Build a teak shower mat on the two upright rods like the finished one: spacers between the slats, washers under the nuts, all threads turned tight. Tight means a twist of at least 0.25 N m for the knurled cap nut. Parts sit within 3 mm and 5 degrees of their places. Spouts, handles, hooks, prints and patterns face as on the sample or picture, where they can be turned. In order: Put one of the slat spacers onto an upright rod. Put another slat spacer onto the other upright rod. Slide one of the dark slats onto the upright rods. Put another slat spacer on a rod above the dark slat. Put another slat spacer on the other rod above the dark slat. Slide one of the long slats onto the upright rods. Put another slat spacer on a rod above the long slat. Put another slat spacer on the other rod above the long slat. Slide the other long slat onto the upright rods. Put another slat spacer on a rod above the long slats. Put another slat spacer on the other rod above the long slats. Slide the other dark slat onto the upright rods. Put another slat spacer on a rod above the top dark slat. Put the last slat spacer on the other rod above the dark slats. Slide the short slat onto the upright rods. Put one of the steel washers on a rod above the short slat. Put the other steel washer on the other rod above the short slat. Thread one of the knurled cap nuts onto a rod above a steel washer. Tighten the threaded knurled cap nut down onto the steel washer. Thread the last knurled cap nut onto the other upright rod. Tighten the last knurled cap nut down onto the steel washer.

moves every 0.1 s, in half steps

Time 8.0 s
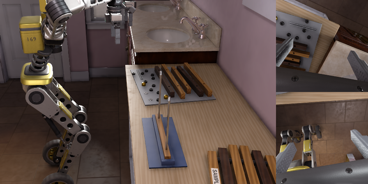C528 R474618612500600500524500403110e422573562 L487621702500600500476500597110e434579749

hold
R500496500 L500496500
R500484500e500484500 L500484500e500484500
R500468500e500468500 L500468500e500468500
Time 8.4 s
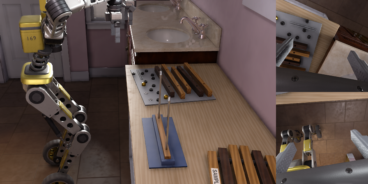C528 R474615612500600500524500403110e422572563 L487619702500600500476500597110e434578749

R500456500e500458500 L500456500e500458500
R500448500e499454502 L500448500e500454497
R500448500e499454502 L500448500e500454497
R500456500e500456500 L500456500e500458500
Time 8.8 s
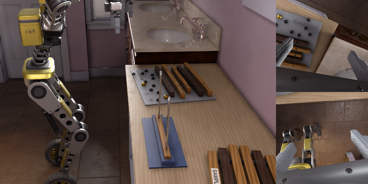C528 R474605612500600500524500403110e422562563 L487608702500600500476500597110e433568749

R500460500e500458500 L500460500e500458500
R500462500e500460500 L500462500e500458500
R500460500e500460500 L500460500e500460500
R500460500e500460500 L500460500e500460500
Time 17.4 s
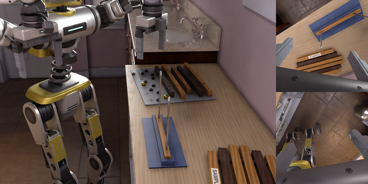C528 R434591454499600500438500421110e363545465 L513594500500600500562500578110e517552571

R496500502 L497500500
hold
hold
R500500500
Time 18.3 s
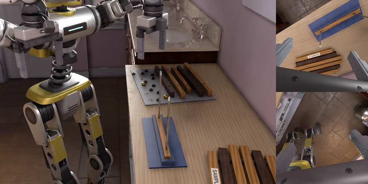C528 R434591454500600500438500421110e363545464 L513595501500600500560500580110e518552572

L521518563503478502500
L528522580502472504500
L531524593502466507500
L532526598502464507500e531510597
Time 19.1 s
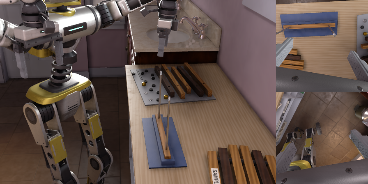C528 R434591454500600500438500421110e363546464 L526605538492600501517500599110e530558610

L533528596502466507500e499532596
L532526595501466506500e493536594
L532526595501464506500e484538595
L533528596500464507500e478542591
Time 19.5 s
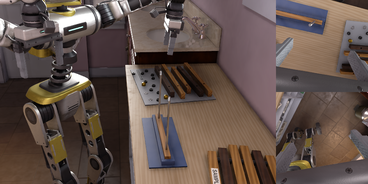C528 R434591454500600500438500421110e363546464 L533611559487599498490500599110e528565631

L533528596500464507500
L533526594499464504500
L532526595499466504500
L533526594498464506500
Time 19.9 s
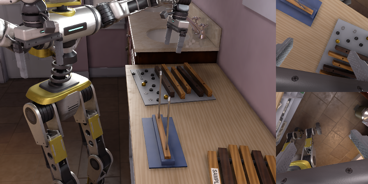C528 R434591454500600500438500421110e363546464 L540617580484598493464501593110e521577649

L534528595498464506500
L534528595498466506500
L534526592498466506500
L532524588499466504500
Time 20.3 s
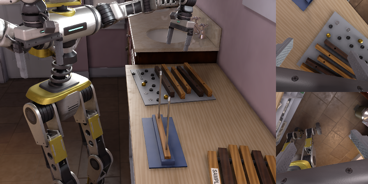C528 R434591454500600500438500421110e363546464 L547623601482597486440500580110e511587661

L528522577498470503500
L521518563498476503500
L515514543499484502500
L511508528500490500500
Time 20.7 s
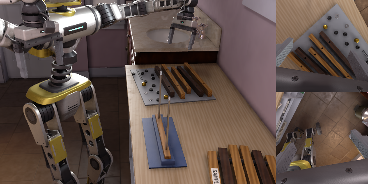C528 R434591454500600500438500421110e363546464 L552627615482597481426500568110e505592666

L508504513
L502502504500498500500
hold
hold
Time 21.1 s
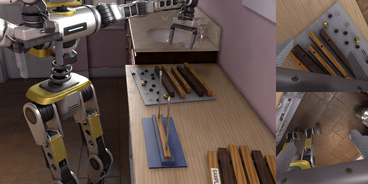C528 R434591454500600500438500421110e363546464 L553628617483597480425500566110e504592666

L494500508498496503460e493514502
L484506518494490505460
L470520530488482509460
L460534540485478511463e441532529
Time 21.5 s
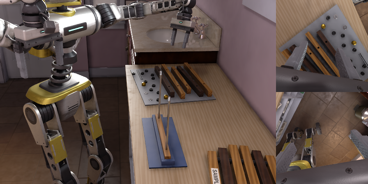C528 R434591454500600500438500421110e363546464 L549630620481595474420500560055e500597669

L454552546481478513500e425522534
L452568544478478513500
L453578540479478512500
L454582536480482510500
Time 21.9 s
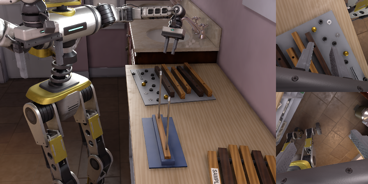C528 R434591454500600500438500421110e363545464 L539643630478587457411500546033e483603675

L456584532480484510500e438534507
L459586532480486510500e447536501
L461588529481488509500e457532498
L464584526482488507500e464530496
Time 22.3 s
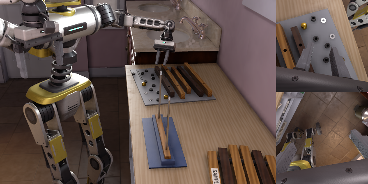C528 R434591454500600500438500421110e363545464 L530662637478578442407500536033e471610676

L470572520486490505500e473530493
L477560515489494505500
L483542510493496502500
L490526507494498501500
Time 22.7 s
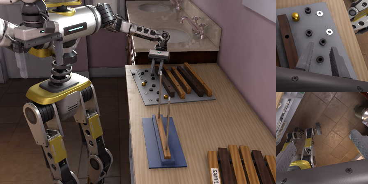C528 R434591454500600500438500421110e363545464 L525675640479572434405500530033e467615674

L495514504497498500500
L499506502
hold
L500500500
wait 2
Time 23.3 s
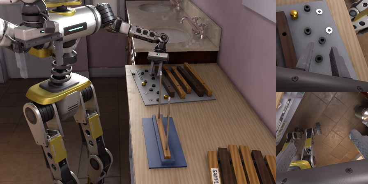C528 R434591454500600500438500421110e363545464 L524677640479571433404500530033e467616674

L498512503
L496526505
L498540506
L499546504
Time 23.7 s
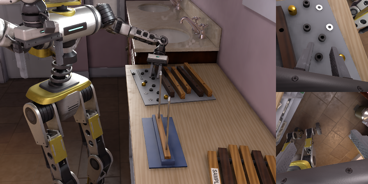C528 R434591454500600500438500421110e363545464 L523683641479571433404500530033e468618673

L499544502e508524489
L500540500
L500530500
L502518501
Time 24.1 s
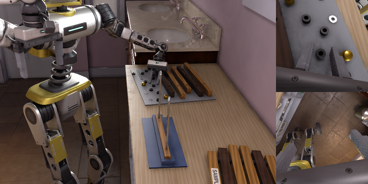C528 R434591454500600500438500421110e363546464 L523691641479571432404500530033e470622671

L500510500
hold
hold
hold
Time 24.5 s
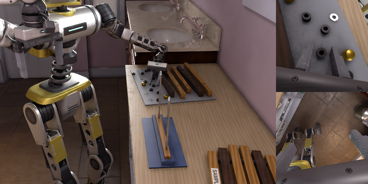C528 R434591454500600500438500421110e363546464 L523692641479571433404500530033e470622671

L500500500500500500481
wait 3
L500500500500500500492
hold
hold
L500482500
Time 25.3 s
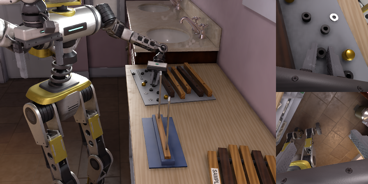C528 R434591454500600500438500421110e363546464 L523692641479571433405500530019e470622671

L500460500
L500436493
L503420480500502500500e485472514
L505420456500504500500e490478510
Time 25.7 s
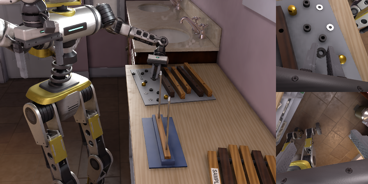C528 R434591454500600500438500421110e363545464 L524680640479571433405500530019e467617674

L505428432499506502500e501484506
L508436419499508502500e515488503
L508440414497508500500e523490502
L510442413498508499500e530492500
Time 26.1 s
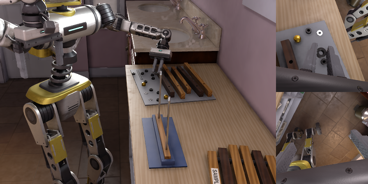C528 R434591454500600500438500421110e363546464 L525667626476571434406500535019e470614675

L510442413500506500500e540492497
L510442413500506500500e548488496
L510442413497508500500e555484493
L510442413497508500500e563480489
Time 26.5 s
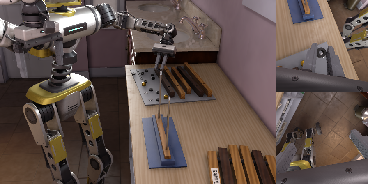C528 R434591454500600500438500421110e363545464 L527652604471571436409500540019e480611674

L510442413500508500500
L508444414500506500500e576446484
L508444414500506500500e576432481
L508444414500508500500e579430471
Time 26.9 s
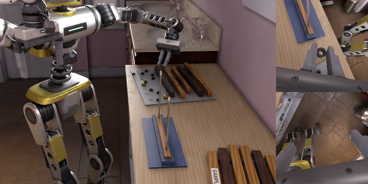C528 R434591454500600500438500421110e363545464 L529640585468571438411499545019e496600670

L510442413498508499500e576440461
L510444413497506500500
L510446418498506499500
L507452430500506500500
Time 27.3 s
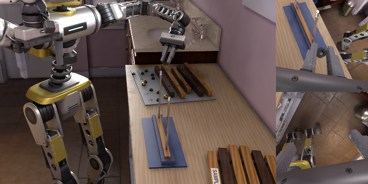C528 R434591454500600500438500421110e363545464 L531628566464571439414500551019e512588661

L507462443500504500500
L504474461
L503484475498502499500
L501490488
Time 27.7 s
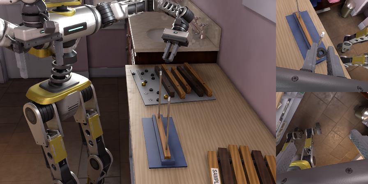C528 R434591454500600500438500421110e363545464 L532622557463571440415500553019e518582653

L501496496
hold
hold
L491508486
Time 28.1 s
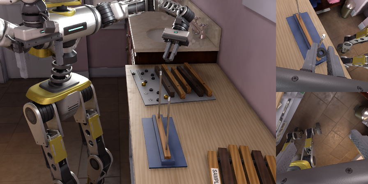C528 R434591454500600500438500421110e363545464 L532621556463571440415500553019e519581653

L480516470
L471520459
L468522456
L472520464
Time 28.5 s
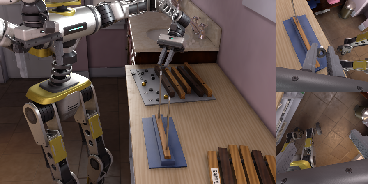C528 R434591454500600500438500421110e363545464 L526626547463571440415500553019e522580649

L482516474499500502500
L491514486
L496512495500500500500
L500514500
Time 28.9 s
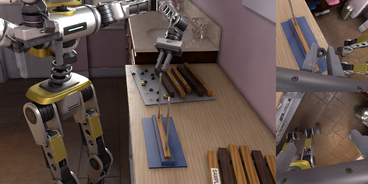C528 R434591454500600500438500421110e363545464 L524628545463571440415500553019e524579646

L500522500
L501536498
L500550500
L500570500
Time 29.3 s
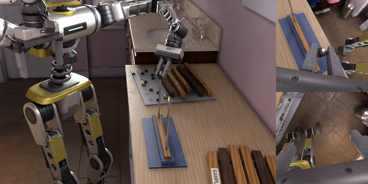C528 R434591454500600500438500421110e363545464 L524635545462571440415500553019e525581645

L500586500
L500592500
L500592500
L500592500
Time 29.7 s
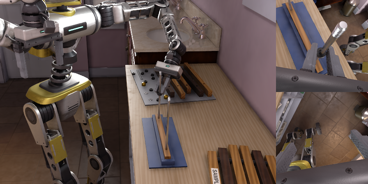C528 R434591454500600500438500421110e363545464 L524657545462571440415500553019e527586641

L500594500
L500592500
L500586500
L500574500
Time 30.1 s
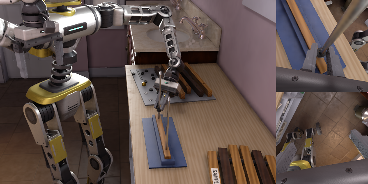C528 R434591454500600500438500421110e363545464 L524677545462571440415500553019e530594635

L500560500
L500542500
L500526500
L500512500
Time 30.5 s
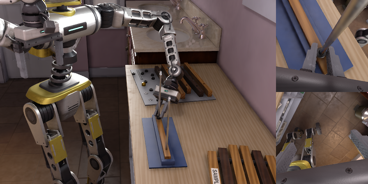C528 R434591454500600500438500421110e363545464 L524684545462571440415500553019e531600632

hold
hold
hold
L500504500500500500514
hold
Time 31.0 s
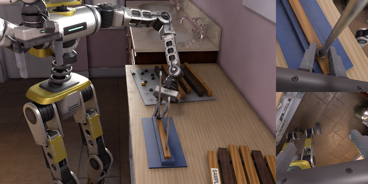C528 R434591454500600500438500421110e363545464 L524685545462571440415500553033e530600632

hold
hold
hold
hold
L508490513
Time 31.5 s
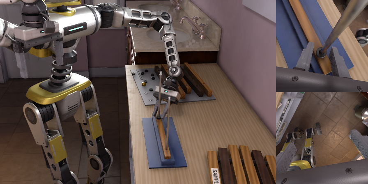C528 R434591454500600500438500421110e363545464 L524685545462571440415500553033e530600632

L516480529
L523472549500498500500
L525470568500496500500
L516480586500494500500
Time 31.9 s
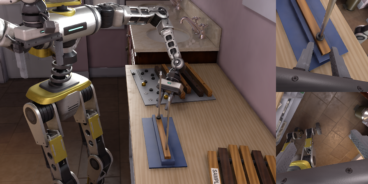C528 R434591454500600500438500421110e363545464 L528680555464571439414500552033e527597641

L506492596500490500500
L501500600502488501500
L500502602502488501500
L500500602500488500500
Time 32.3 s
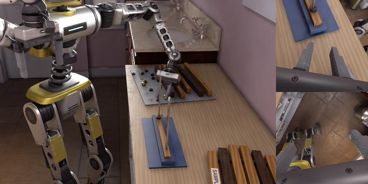C528 R434591454500600500438500421110e363545464 L529679579469571437410500543033e516593657

L500500602500488500500
L498500600499488502500
Re500500500 L499502599500488500500e445486541
L501502597500490500500
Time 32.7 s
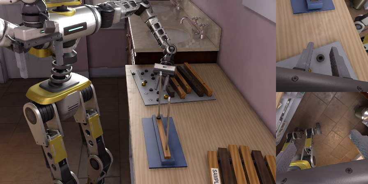C528 R434591454500600500438500421110e363545464 L529679601476571434406500535033e503589667

L500500592500490500500
L500502582502490501500
L500502564500492500500
L500500544500494500500
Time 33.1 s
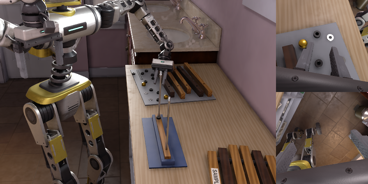C528 R434591454500600500438500421110e363545464 L529679617480571432404500528033e495587672

L501500528
L501500516
hold
L499500502
L500500500
hold
